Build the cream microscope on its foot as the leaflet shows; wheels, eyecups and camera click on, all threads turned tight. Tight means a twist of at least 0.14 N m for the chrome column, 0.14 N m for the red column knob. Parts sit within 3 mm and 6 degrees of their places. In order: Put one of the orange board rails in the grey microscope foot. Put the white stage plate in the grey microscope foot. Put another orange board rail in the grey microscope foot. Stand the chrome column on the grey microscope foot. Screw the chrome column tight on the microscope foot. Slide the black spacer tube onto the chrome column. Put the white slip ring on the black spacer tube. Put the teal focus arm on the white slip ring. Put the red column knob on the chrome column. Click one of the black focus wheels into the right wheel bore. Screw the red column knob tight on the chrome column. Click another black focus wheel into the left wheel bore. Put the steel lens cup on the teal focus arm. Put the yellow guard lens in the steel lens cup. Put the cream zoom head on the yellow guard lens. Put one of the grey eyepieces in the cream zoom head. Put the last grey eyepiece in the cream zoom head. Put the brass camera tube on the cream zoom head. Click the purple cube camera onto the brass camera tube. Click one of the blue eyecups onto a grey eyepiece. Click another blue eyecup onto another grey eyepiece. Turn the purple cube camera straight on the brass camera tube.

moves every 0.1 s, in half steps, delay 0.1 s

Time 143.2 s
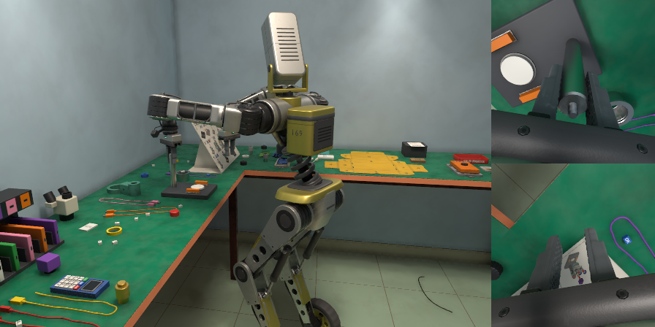C515 R480609695500600500432500427026e546528709 L419602633500600500453500588024e427535562

L503498502500618500500
L503498502500618500500
L504498500500618500500e500502500
L504498500500618500500
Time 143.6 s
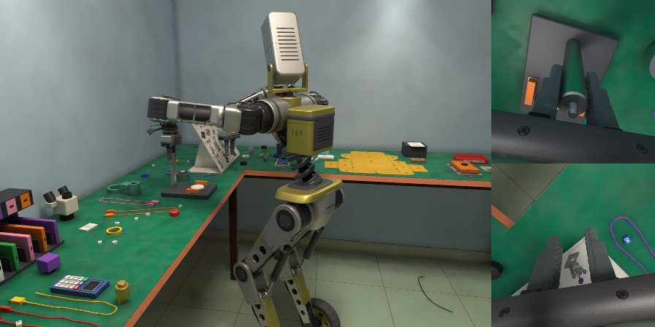C515 R480609695500600500432500427026e546528709 L419602633500600500537500593024e427536562

L504498500500618500500
L504498500500618500500e499506502
L503498499500594500500
L503498499500546500500
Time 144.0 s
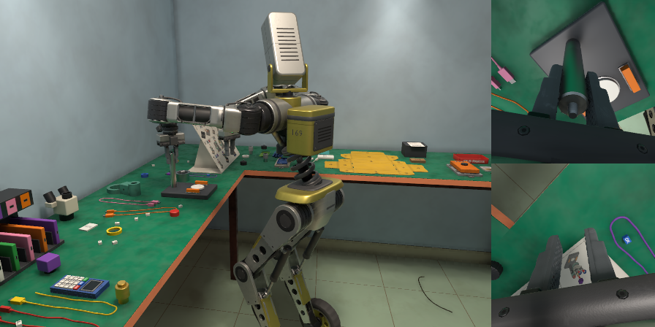C515 R480609695500600500432500427026e546528709 L419603633500600500593500537024e427537562

L503498499500512500500
hold
hold
L503498499500500500510
